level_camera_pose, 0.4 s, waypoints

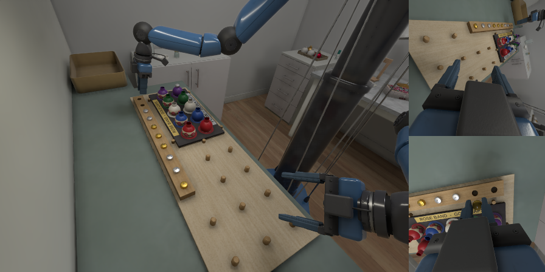R -247 404 744, -16 98 -8, -47 0 88, 23. L 202 345 209, -63 58 51, 13 -57 81, 75. Base. Camera 511, 4 66 75, 100 -7 0
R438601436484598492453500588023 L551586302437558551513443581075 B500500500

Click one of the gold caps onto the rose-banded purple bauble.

R450596450485598492452500588000
